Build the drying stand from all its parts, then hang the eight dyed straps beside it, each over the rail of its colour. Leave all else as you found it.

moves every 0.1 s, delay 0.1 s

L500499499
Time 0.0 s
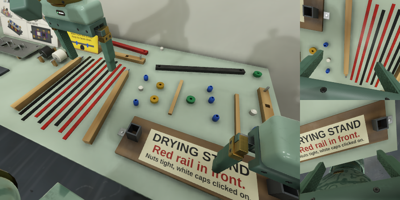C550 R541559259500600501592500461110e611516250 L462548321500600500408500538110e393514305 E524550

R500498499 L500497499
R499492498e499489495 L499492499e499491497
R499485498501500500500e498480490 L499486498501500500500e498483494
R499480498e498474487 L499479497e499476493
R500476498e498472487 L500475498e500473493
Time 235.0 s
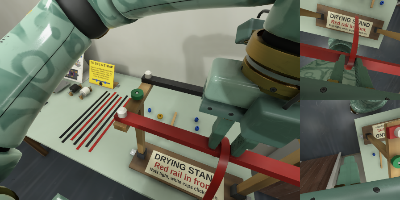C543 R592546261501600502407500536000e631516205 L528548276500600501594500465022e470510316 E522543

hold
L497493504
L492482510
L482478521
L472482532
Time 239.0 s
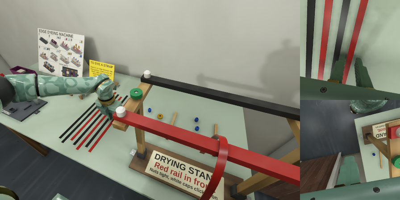C543 R592546261501600502407500536000e631516205 L451633354500600502594501465022e397553310 E522543

L500502500
hold
hold
L500501500500500500478
hold
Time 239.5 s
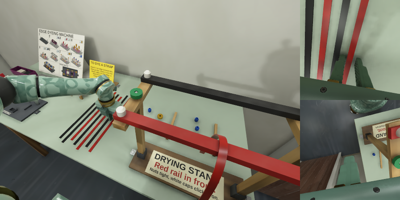C543 R592546261501600502407500536000e631516205 L451634354500600502594500465010e397553311 E522543

hold
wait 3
L499485500
L499467499
L500454499
L501448500
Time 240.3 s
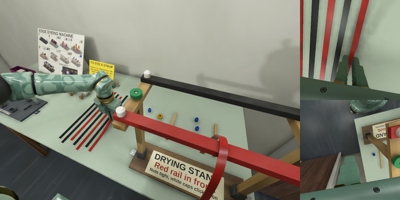C543 R592546261501600502407500536000e631516205 L451625353500600502594501465010e395548309 E522543

L502445499
L504445497
L506446495
L509446493
L511446491500500499500
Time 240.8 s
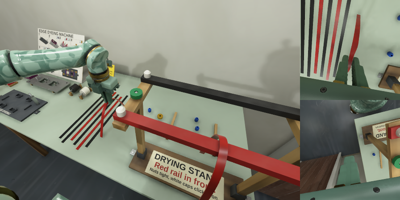C543 R592546261501600502407500536000e631516205 L453595352500600502594500465010e393537309 E522543

L511447491e505476502
L512448489500500499500
L513448488
L513448487500500499500
L513449486500500498500
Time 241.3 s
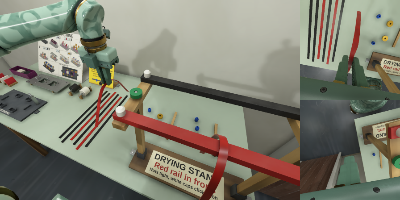C543 R592546260501600502407500536000e631516205 L460566346502600503594499465010e397524310 E522543

L514450485
L514450484500500499500
L515451483501500499500
L515451481501500498500
L516452479501500498500
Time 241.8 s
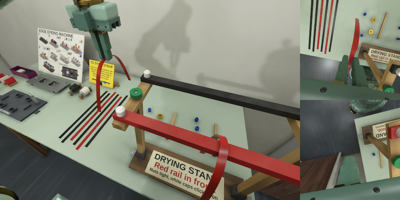C543 R592546260501600502407500536000e631516205 L468538338505600504594497465010e404510309 E522543

L517453479
L518454477501500498500
L519456475
L520459472501499498500
L523462469
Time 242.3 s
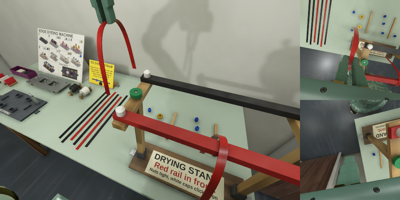C543 R592546261501600502407500536000e631516205 L478512325508599506594494465010e414494305 E522543

L525467466
L528474463499500499500
L530483460498500499500
L530493458498500501500e528487494
L530503457498500502500
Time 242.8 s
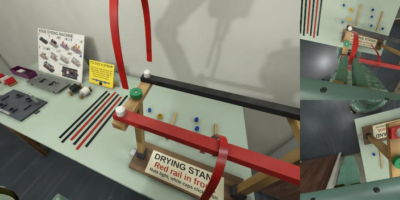C543 R592546261501600502407500536000e631516205 L494498305509599505594493466010e430483301 E522543

L531512457497500503500
L530521461497501503500
L529528465498501503500
L526535471498501503500
L524541477498501503500
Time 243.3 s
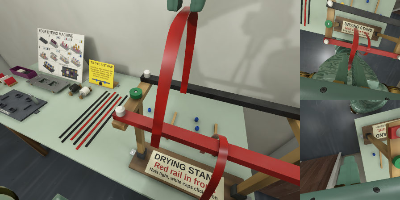C543 R592546260501600502407500536000e631516205 L511508284503600502594498465010e449487306 E522543

L520547486499500502500
L516551493
L508553497
L502552499501500499500e509538520
L499544500e506534516
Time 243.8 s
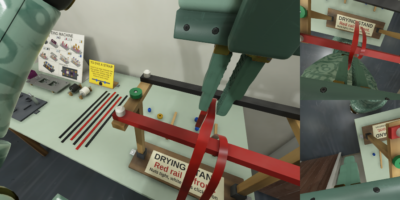C543 R592546260501600502407500536000e631516205 L519536279500600501594500465010e461505316 E522543

L499534500
L500518500
L499505499
L499500499
hold
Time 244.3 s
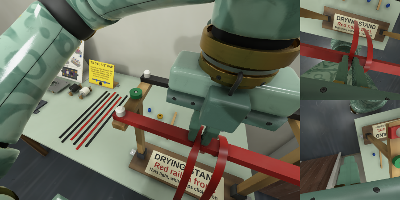C543 R592546261501600502407500536000e631516205 L519548279501600502594500465010e462512319 E522543

hold
hold
L500499500500500500512
hold
hold
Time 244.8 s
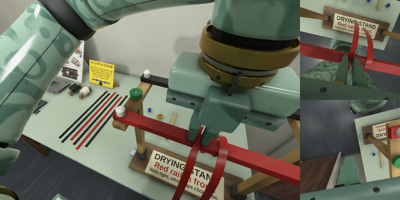C543 R592546261501600502407500536000e631516205 L519548279501600502594500465022e462512319 E522543

hold
L499498501
L495489506
L490480514499501500500
L480480525
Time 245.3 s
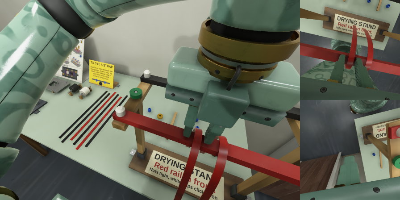C543 R592546261501600502407500536000e631516205 L518545281501600501594500465022e457509319 E522543

L472486535
L467492540500499500500
L466496540
L466501540500499500500
L465504539500499499500
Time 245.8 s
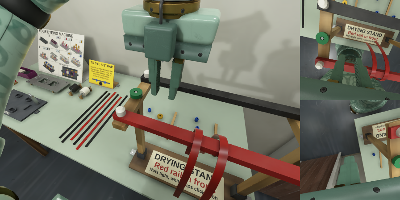C543 R592546261501600502407500536000e631516205 L502539301501600500594499465022e432508319 E522543

L465509538500499499500
L466514537
L468521535500500500500
L470526534
L472531532500500500500
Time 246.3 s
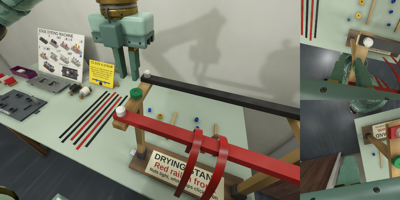C543 R592546261501600502407500536000e631516205 L483547321503600499594496466022e410516315 E522543

L474535530
L476538528500500501500
L478539526
L479541525
L479542524
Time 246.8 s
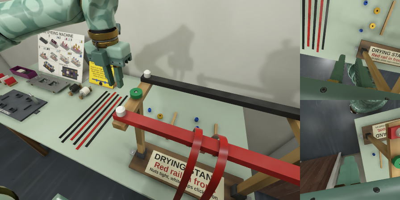C543 R592546261501600502407500536000e631516205 L469567337503600498594497467022e399528312 E522543

L479542523
L480542522500501501500
L480543521
L480544520501500501500
L480544519502500501500
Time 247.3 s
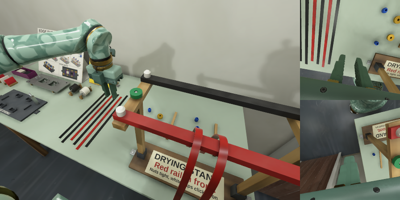C543 R592546261501600502407500536000e631516205 L457592349502600497594498466022e395538310 E522543

L480544518
L481545517502501500500
L482545516
L487539511502500500500
L493530506
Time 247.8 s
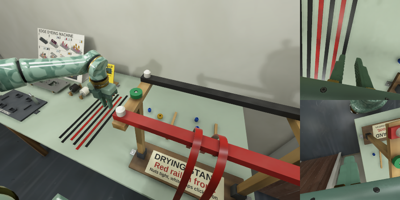C543 R592546261501600502407500536000e631516205 L446617358500600499594500465022e394547309 E522543

L498516503
L500505500
hold
hold
L501516500
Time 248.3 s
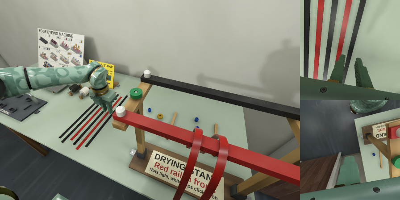C543 R592546261501600502407500536000e631516205 L445623359500600501594500465022e395548309 E522543

L502532500
L501527500
L500512500
L500504499
L500503499
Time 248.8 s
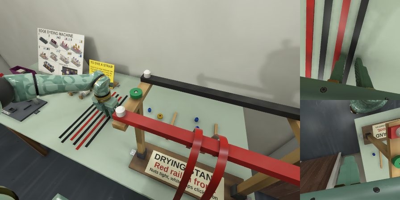C543 R592546260501600502407500536000e631516205 L445633359500600501594500465022e397553310 E522543

hold
L500501500500500500478
hold
hold
hold
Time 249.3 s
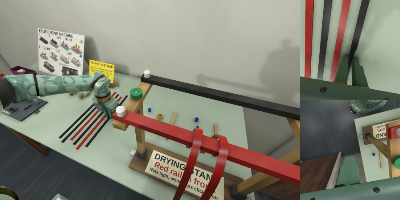C543 R592546261501600502407500536000e631516205 L445634359500600501594500465010e397553310 E522543

hold
hold
L500485499
L500468498
L501455499
L501449500
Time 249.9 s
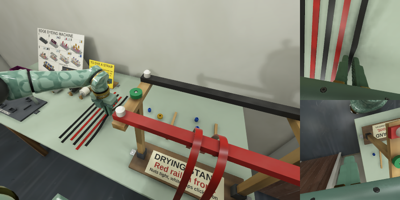C543 R592546261501600502407500536000e631516205 L445622359500600501594500465010e394548309 E522543

L503447500
L504447499
L507447498
L511447496
L514448494e509476506
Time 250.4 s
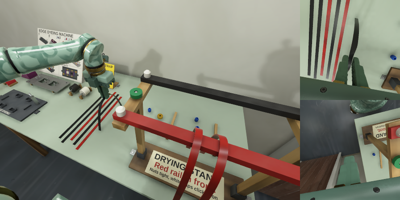C543 R592546261501600502407500536000e631516205 L449593358501600501594500465010e394538309 E522543

L515449493
L516450493
L517451492499501500500
L518451491
L518451490
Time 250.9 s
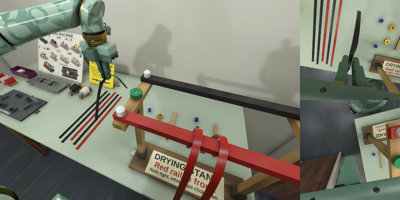C543 R592546260501600502407500536000e631516205 L458565354501600500593500464010e400525312 E522543

L519451489
L520452488500500500500
L521453488501500500500
L521454487
L522454485
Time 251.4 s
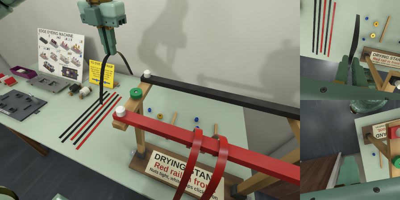C543 R592546260501600502407500536000e631516205 L469538348501600501593500464010e410509313 E522543

L523455484501500499500
L525456483
L526458482501500499500
L529460481501500499500
L531463479501500498500e530472487
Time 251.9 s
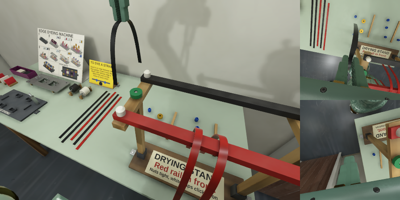C543 R592546260501600502407500536000e631516205 L484515339502600503593499464010e425493309 E522543

L535467477501499498500e531475486
L538473477500499498500
L542481476500499498500
L545489476
L547498476
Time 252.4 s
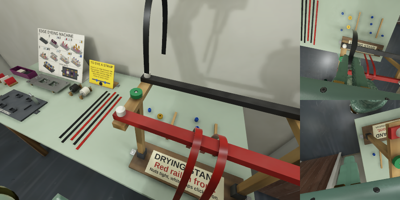C543 R592546261501600502407500536000e631516205 L506502326504600504594497466010e444483303 E522543

L547506477499500499500
L544514478
L541522479500500500500
L534531481499500501500
L527539483499500502500
